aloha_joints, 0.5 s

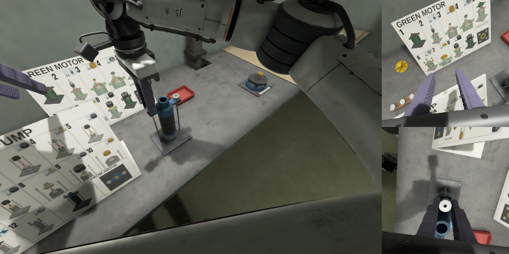R joints 100 -3 -86 66 -82 96 -51, 478 66 222, 0 0 -100, 86 50 0, 24. L joints 97 70 -63 127 -100 100 62, 455 314 333, 56 9 -82, 15 -99 0, 43. Torso joints 386. Base. Camera 144 -12 528, 60 -10 -79, -16 -99 0
[1.695, 1.217, -1.107, 2.224, -1.742, 1.747, 1.074, 0.34, 1.737, -0.048, -1.509, 1.148, -1.437, 1.684, -0.888, 0.19, 0.386, 0.000, 0.000, 0.000]

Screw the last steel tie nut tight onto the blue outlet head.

[1.696, 1.216, -1.107, 2.223, -1.742, 1.747, 1.075, 0.34, 1.736, -0.042, -1.526, 1.161, -1.433, 1.666, -0.518, 0.00, 0.386, 0.000, 0.000, 0.000]
